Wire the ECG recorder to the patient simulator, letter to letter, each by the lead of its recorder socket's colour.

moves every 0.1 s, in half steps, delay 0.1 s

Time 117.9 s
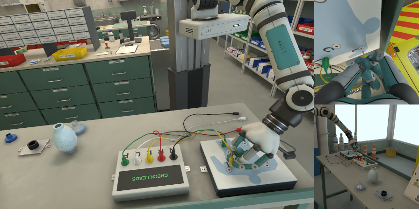C533 R547615341437577486429436470023t500532591i505502639m497489625r508486607l482494645e575503430

R496508499510508500500
R496506499508506499500
R498510502
R500512502
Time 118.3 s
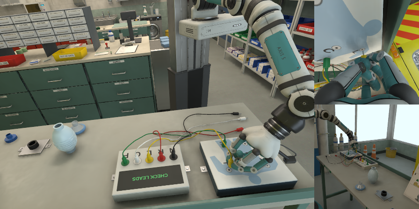C533 R547617341437577494427439469023t500532590i505502639m497489625r508486607l482494645e574512429

R499516504
R500516502500500500500
hold
hold
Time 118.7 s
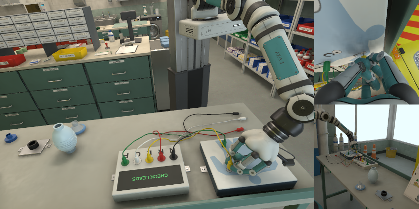C533 R547620341437577494428439469023t500532591i505502638m497489625r508486607l482497645e574516430

R498504502
hold
hold
R499504504
